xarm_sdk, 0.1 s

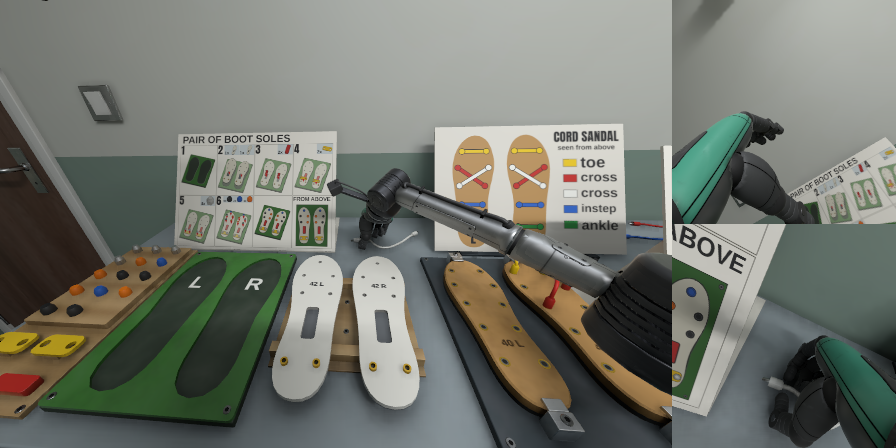R 736 -12 -3, 2 19 -98, 99 -11 0, 7, tips 18 31 106, 18 63 107, 6 44 74, -10 41 66, -21 39 60. L 474 236 454, 76 1 -66, -66 0 -76, 96, tips 15 12 123, 21 -106 124, 4 -106 125, -13 -107 122, -28 -104 102. Base. Head 5 10. Camera 233 8 324, 88 8 -47, 8 -100 -3
right.set_servo_cartesian([735.8, -11.8, -3.3, -179.7, -11.1, 83.8])
right.set_gripper_position(61)
right.move_thumb(17.5, 31.4, 106.0)
right.move_index(17.9, 63.0, 107.4)
right.move_middle(6.4, 43.5, 74.2)
right.move_ring(-9.9, 40.6, 66.3)
right.move_little(-21.1, 38.8, 59.5)
left.set_servo_cartesian([474.3, 235.8, 453.6, -130.9, 0.0, -89.6])
left.set_gripper_position(850)
left.move_thumb(15.1, 12.0, 123.1)
left.move_index(21.1, -105.7, 124.2)
left.move_middle(4.0, -106.2, 125.3)
left.move_ring(-12.5, -106.9, 121.5)
left.move_little(-28.1, -104.4, 102.2)
base.move(0.0, 0.0, 0.0)
head.move(4.9, 10.5)

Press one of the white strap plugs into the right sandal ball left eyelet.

right.set_servo_cartesian([736.1, -11.8, -5.8, -179.8, -11.2, 83.8])
right.set_gripper_position(60)
right.move_thumb(17.6, 31.3, 106.0)
right.move_index(17.9, 62.9, 107.3)
right.move_middle(5.6, 43.6, 73.9)
right.move_ring(-9.9, 40.8, 66.3)
right.move_little(-20.8, 38.8, 59.5)
left.set_servo_cartesian([474.3, 235.7, 453.6, -130.9, -0.1, -89.7])
base.move(0.2, 0.1, 0.0)
head.move(4.7, 10.5)
